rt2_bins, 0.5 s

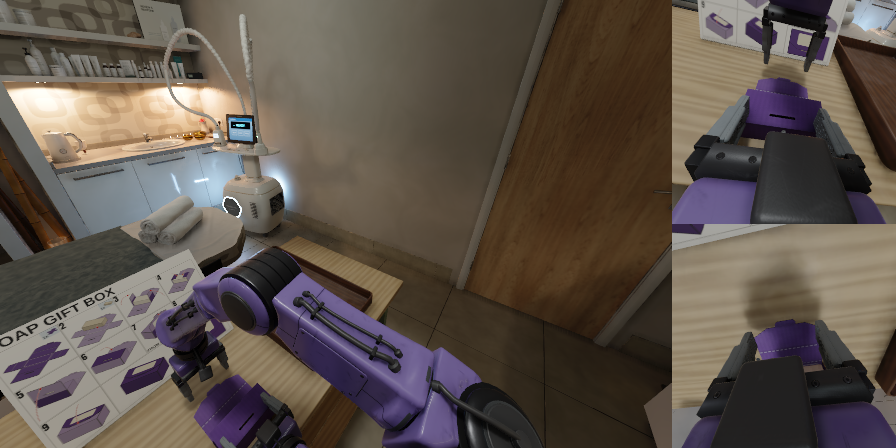R 593 -122 53, 0 0 -100, 9 -100 0, 85. L 423 -138 66, 95 9 -31, 9 -100 0, 94. Base. Camera 107 -68 710, 57 -66 -49, -76 -65 0

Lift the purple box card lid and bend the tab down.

0 136 128 103 129 122 126 130 128 128 128 128 128 128 1 128 128 128
